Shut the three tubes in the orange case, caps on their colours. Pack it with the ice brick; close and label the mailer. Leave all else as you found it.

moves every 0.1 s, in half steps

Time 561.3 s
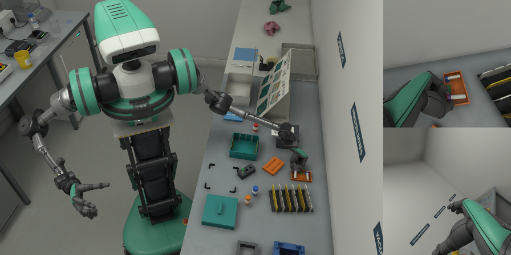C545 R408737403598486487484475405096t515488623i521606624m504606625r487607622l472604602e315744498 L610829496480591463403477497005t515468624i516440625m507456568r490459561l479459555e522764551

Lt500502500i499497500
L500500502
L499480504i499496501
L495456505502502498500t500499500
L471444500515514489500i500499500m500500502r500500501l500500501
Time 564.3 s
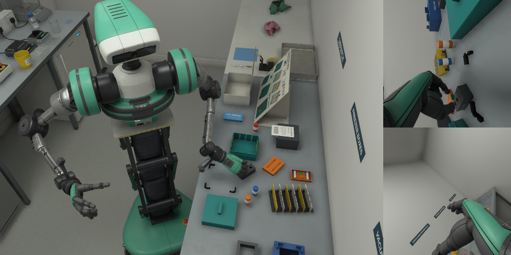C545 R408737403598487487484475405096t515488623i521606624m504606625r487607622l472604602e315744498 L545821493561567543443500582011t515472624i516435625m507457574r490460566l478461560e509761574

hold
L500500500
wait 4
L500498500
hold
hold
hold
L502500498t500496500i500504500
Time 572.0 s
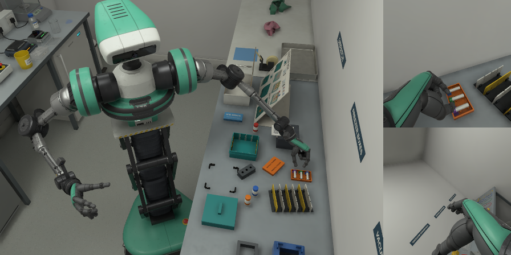C545 R408737403598487487484475405096t515488623i521606624m504606625r487607622l472604602e315744498 L613821498494590457403505523015t515474624i515432626m506457574r490460566l478461559e535740572

L452494506543528479500t500517500i500482500
L454492506543530479500t500518500i500482500
L454494504543530479500t500519500i500483500
L452496504543530481500t500517500i500485500
L452496506543528481500i500490499
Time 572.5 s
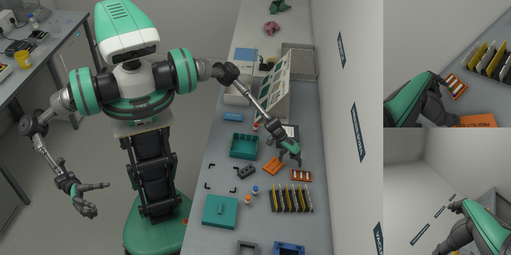C545 R408737403598486487484475405096t515488623i521606624m504606625r487607622l472604602e315744498 L602819501506600494413509549057t515502625i515404626m506457574r490460566l478461559e531740578

L452496506543528481500
L450498506543528481500
L450498506543530481500e511480504
L454498506541528480500e514478501
L471500504527518487500
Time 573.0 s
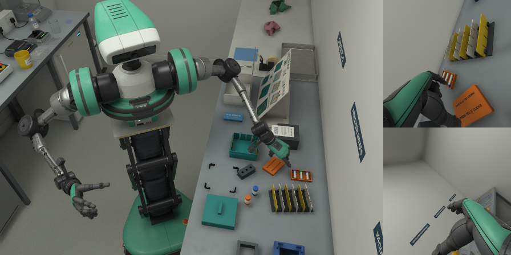C545 R408737403598486487484475405096t515488623i521606624m504606625r487607622l472604602e315744498 L591818504526593525429501570061t515505625i515402625m506457574r490460566l478461559e532736580

hold
hold
hold
hold
L482526508500502500500t500499500i500503500
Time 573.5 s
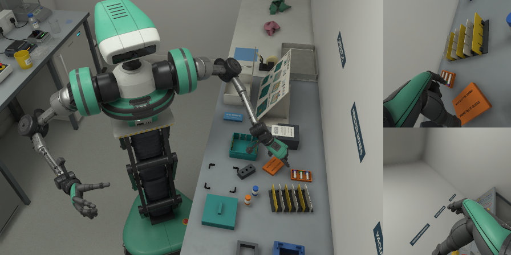C545 R408737403598487487484475405096t515488623i521606624m504606625r487607622l472604602e315744498 L590818504527593527430500571061t515505625i515402625m506457574r490460566l478461559e533735580

L466550515500504500500t500496501i500506501m500500498r500500498l500500499
L470564516t500498500i500502500m500499500r500499500l500500501
L488556508t500497500i500503500m500500499l501500500
L498536502t500497500i500503500m500500498r500500498l501500499
Lt500501500i499500500m500500501r500501500l501500500
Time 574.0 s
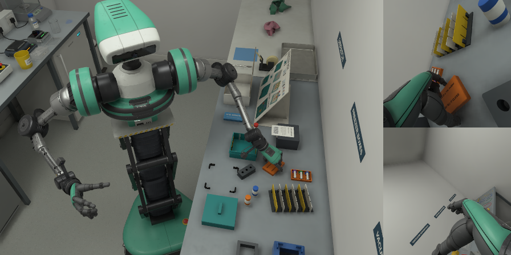C545 R408737403598487487484475405096t515488623i521606624m504606625r487607622l472604602e315744498 L585831506527593526431500572054t515501625i515408626m506456572r490460565l479461558e528742579

Li500497500l500500501
Lm500500502
Li500498500
Lt500497500i500505500
Li500505500
hold
Lt500497500i500504500
Li500505500
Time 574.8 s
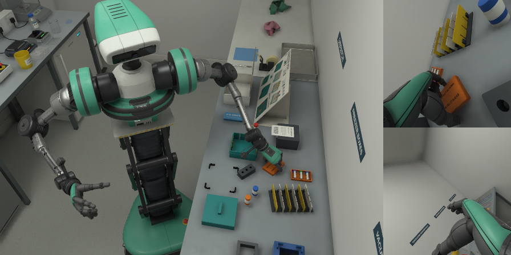C545 R408737403598487487484475405096t515488623i521606624m504606625r487607622l472604602e315744498 L585831506527593526431500572052t515499625i515410625m506456574r490460566l479461560e528742579

Lt500497500
Li500504500
Lt500497500i500505500
hold
Li500505500
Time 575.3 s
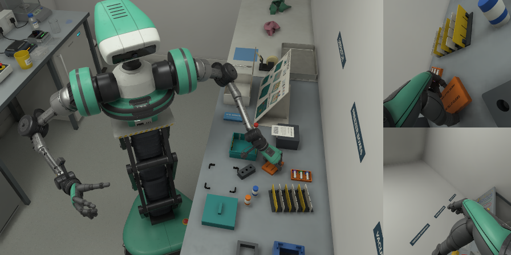C545 R408737403598486487484475405096t515488623i521606624m504606625r487607622l472604602e315744498 L585831506527593526431500572045t515496625i515417626m506456574r490460566l479461560e528742579

Lt500500499i500502500
Lt500494500i500507500m500500498r500499499l500500499
Lt501487500i501512499m500500497r500500497l500500497
Lt500485500i501513498m500500497l501500497
Lt500484500i501515498m500500497r500500497
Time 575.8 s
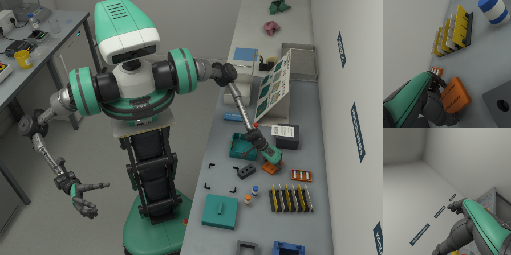C545 R408737403598486487484475405096t515488623i521606624m504606625r487607622l472604602e315744498 L585831506527593526431500572043t515495624i515419625m506456571r490460563l479461557e528742579

Lt501484499m500500497r500500497l501499498
L500482500m500500497l501500498
L500452498m500500497r500500497l500500498
L511432486500508500500m500500497r500500497l500500498e527452510
L526432465500518500500e542446493
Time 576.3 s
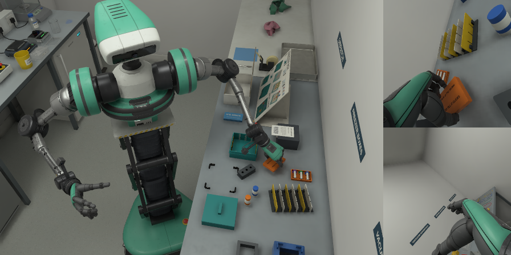C545 R408737403598486487484475405096t515488623i521606624m504606625r487607622l472604602e315744498 L587821505528593525434500575042t515495624i515419625m506456567r490460559l479460554e530737581

L543446442500528500500t500484500m500500497r500499498l500499498e558448467
L558464422500534500500e567450445
L565476414500538500500e573444426
L564478409500542500500m500499498r499499499l500499498
L557480426498538500500
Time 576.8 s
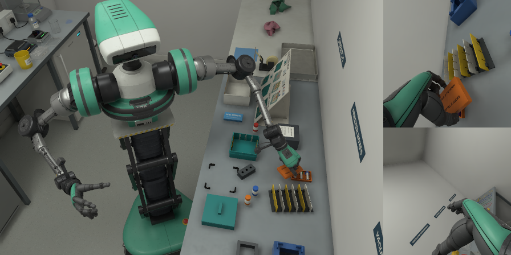C545 R408737403598487487484475405096t515488623i521606624m504606625r487607622l472604602e315744498 L601814484534593516460499592043t515495624i515419625m506455563r490459557l478459552e547723566

L546482455498532500500
L535490479500528500500r500499499
L531490488500528500500
L528492494500526500500
L524496503500522500500
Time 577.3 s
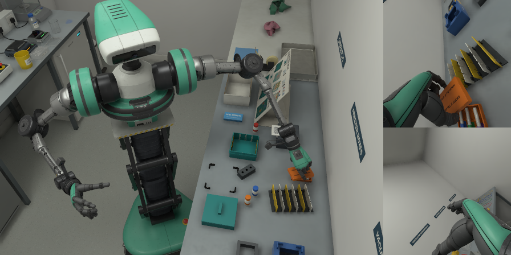C545 R408737403598486487484475405096t515488623i521606624m504606625r487607622l472604602e315744498 L610811479537593507484499599043t515495624i515419625m506455563r490458556l478458551e553713554

L518500510500518500500
L516500512500518500500
L515500507500520500500
L515500507500522500500
L523498517500532500500
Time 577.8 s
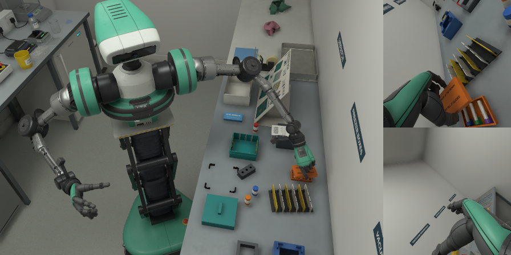C545 R408737403598486487484475405096t515488623i521606624m504606625r487607622l472604602e315744498 L615811481537593500501499600043t515495624i515419625m506455563r490458556l478458551e552719556

L535498530500542498500
L527500526498536500500
hold
hold
hold
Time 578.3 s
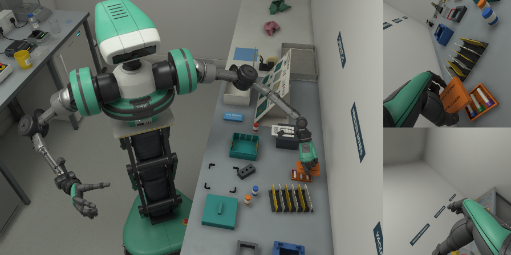C545 R408737403598487487484475405096t515488623i521606624m504606625r487607622l472604602e315744498 L619811485536593492520500598043t515495624i515419625m506455563r490458556l478458551e549730556

hold
hold
L498540510512500503500
L494578517519500506500
L491582514517500506500
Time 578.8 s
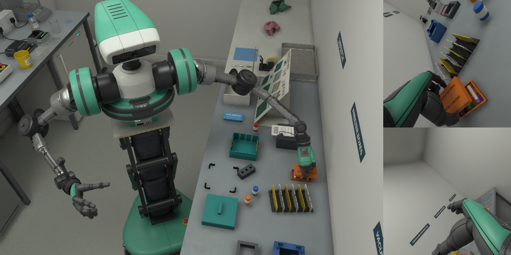C545 R408737403598487487484475405096t515488623i521606624m504606625r487607622l472604602e315744498 L618821487534594500520493598043t515495624i515419625m506455563r490458556l478458551e548734552

L494556507511500504500
L497532503
L495520503
L497508505
L497502505
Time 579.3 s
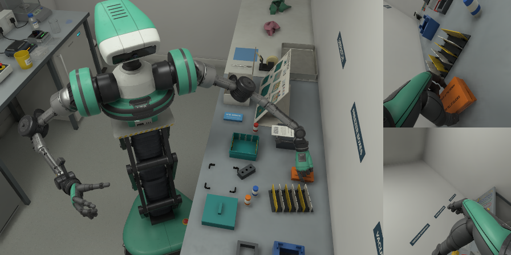C545 R408737403598486487484475405096t515488623i521606624m504606625r487607622l472604602e315744498 L617828488533594503520490597043t515495624i515419625m506455563r490458556l478458551e546739546

L499498506
L497498505
L497500505
L495500505498500500500
L495504505493500496500
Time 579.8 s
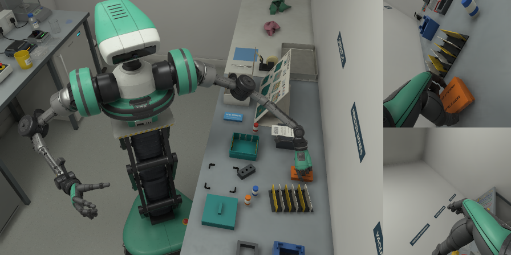C545 R408737403598486487484475405096t515488623i521606624m504606625r487607622l472604602e315744498 L616828489533594503520490597043t515495624i515419625m506455563r490458556l478458551e546739548

L497504505487500495500
L499508506487500495500
L499506504487500495500e492508509
hold
L500500502
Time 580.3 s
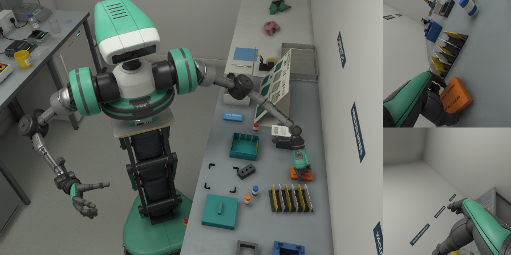C545 R408737403598487487484475405096t515488623i521606624m504606625r487607622l472604602e315744498 L616829490536593493520499598043t515495624i515419625m506455563r490458556l478458551e544740552

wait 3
Lt500492500i501508499
Lt500501500i500501500
L500500500i500499500
Lt500502500i500499500
Lt500502500i500498500
Lt500502500i500497500
Lt500503500i500496500
Lt500501500i500494500m500501504r500501502l500501501
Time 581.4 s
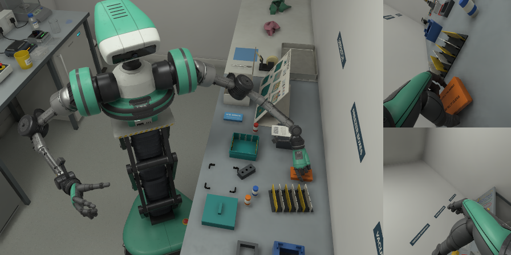C545 R408737403598486487484475405096t515488623i521606624m504606625r487607622l472604602e315744498 L616829490536593493520499598050t515500624i515414625m506455563r490458556l478458551e544741552

Lt500499500m500502507r500501506l500502505
Lt500497500m500501508r500501506l500501504
Lm500500506r500501503l501502504
Lm500500505r500500502l501501504
L500494502m500500503r500500502l501501504
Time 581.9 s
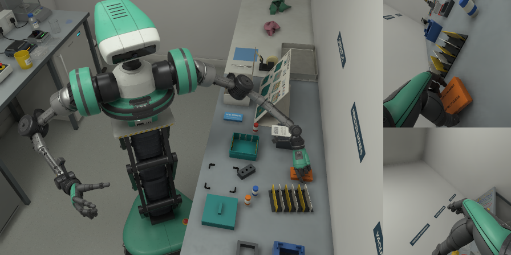C545 R408737403598486487484475405096t515488623i521606624m504606625r487607622l472604602e315744498 L616829490536593493520499598049t515497624i515410625m506457573r490460562l479461557e544741552

L499482506498502500500r500500502
L498472508r500500502
L498470510r500500502
L499476506498500500500r500500502
hold
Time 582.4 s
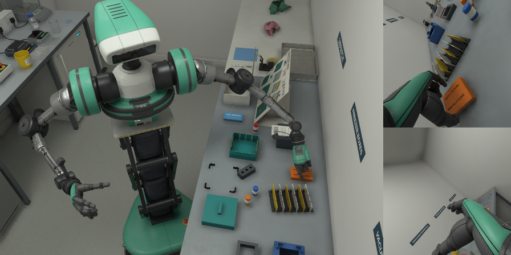C545 R408737403598486487484475405096t515488623i521606624m504606625r487607622l472604602e315744498 L615823492537593492521501598049t515497624i515410625m506457574r490460566l479461559e545736557

hold
L500500500
hold
Lt500497500i500504500
Lt500491500i500509500
Lt500488500i500513500
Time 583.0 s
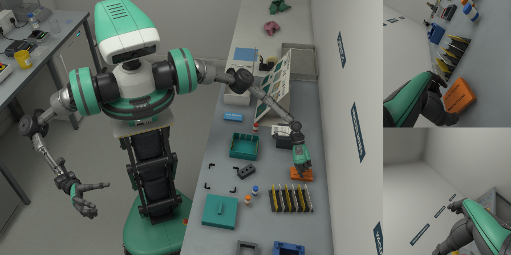C545 R408737403598486487484475405096t515488623i521606624m504606625r487607622l472604602e315744498 L615823492537593491521501598040t515492624i515416625m506457574r490460566l479461559e545736557

Lt500489500i500513500
Lt500489500i500505500
Li500505500
Lt501493499i501511499r500500499
Lt500501500i500502500r500500501
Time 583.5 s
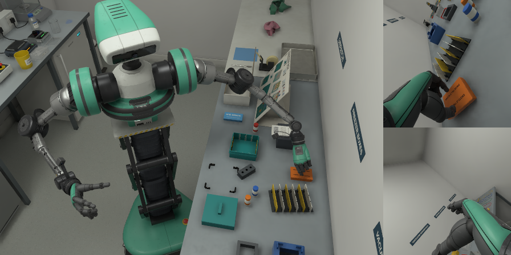C545 R408737403598486487484475405096t515488623i521606624m504606625r487607622l472604602e315744498 L615823492537593491521501598019t515478624i515431625m506457574r490460566l479461559e545736557

Lt501497499i501504499r499500500
Lt500501500i500497500r500500501
hold
Lt500501501
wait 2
L500500500
L500508502
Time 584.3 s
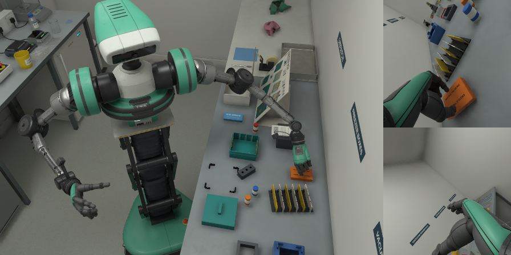C545 R408737403598486487484475405096t515488623i521606624m504606625r487607622l472604602e315744498 L615823492537593491521501598021t515479625i515428625m506457574r490460566l479461559e545736557

L500516502
L502520500
L505520497
L502524498
L502530502i500498501
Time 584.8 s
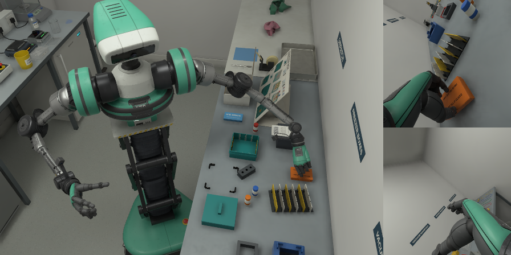C545 R407737404598486487484475405096t515488623i521606624m504606625r487607622l472604602e315744498 L616826491537592490521502598023t515481625i515429624m506457574r490460566l479461559e544740554

L502530502t500497499
Lt500496499
Li500497502
L503528503503500503500t501493499i501500501r500500499
Lt501488498i501506499m500500498r500500497l500499498
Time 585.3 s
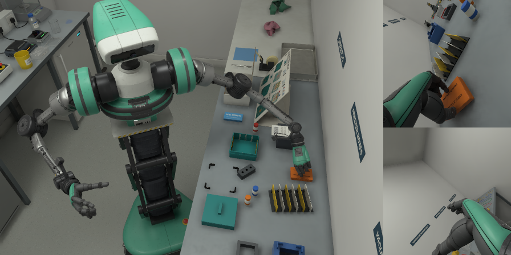C545 R407737404598486487484475405096t515488623i521606624m504606625r487607622l472604602e315744498 L616826491537592489521503598024t514482624i515430625m506457574r490460566l479461559e544741553

Lt502482497i502511498m500500497l501500497
Lt502483497m500500497r500500497l501500497
Lt502482497i502511498m500500498l501500498
L503518505t502484498i502509499r500500498
L501504504t501492499i501501500m500500501r500500501l500500501
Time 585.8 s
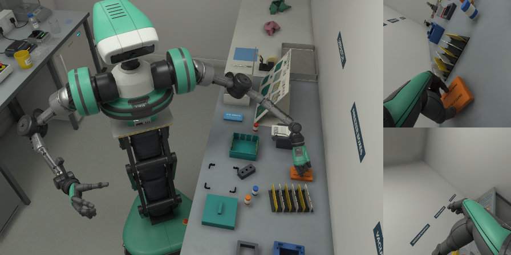C545 R407737404598486487484475405096t515488623i521606624m504606625r487607622l472604602e315744498 L616826492537592490521502598022t514481625i515430625m506457570r490460562l479461556e544740553

L500488502t501501500i501494501m500500502r500500502
L496474499t500505500i500491501r500499503l500500502
L496470499t500507500m500500502r500500502l500500502
Lt500504500m500500503r500500502
Ll500500502
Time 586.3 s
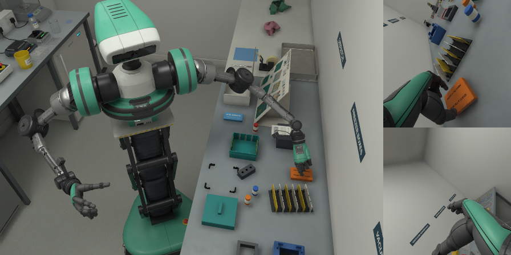C545 R408737403598486487484475405096t515488623i521606624m504606625r487607622l472604602e315744498 L616822492536593491521501598031t515485624i515422626m506457573r490460565l479461558e545736558

hold
hold
hold
hold
Lt500501500i500498500
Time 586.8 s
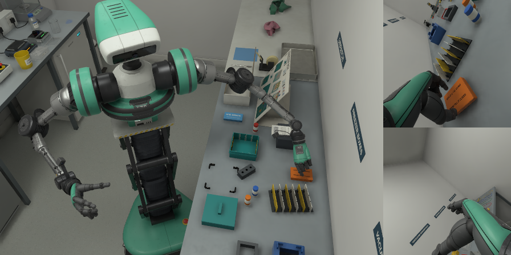C545 R408737403598487487484475405096t515488623i521606624m504606625r487607622l472604602e315744498 L615822492536593491521501598031t515485624i515422626m506457575r490460566l479461560e545736558

Lt500507501i502491501m499498513
Lt500517501i505482501m498484536
Lt500523499i507477499m499453547
Lt500520497i506485498m501442535
Li504491498m502457514
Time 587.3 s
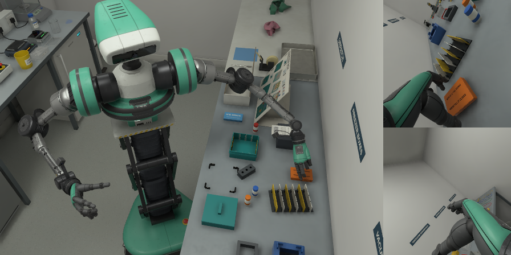C545 R408737403598487487484475405096t515488623i521606624m504606625r487607622l472604602e315744498 L615822492536593491521501598092t515509624i522398625m505408625r490460566l479461560e545736558

Lt500505499i502496499m502477502
Lm500491500
hold
Lt500496501m500499499
L500506500t500490501i500506501m500506499
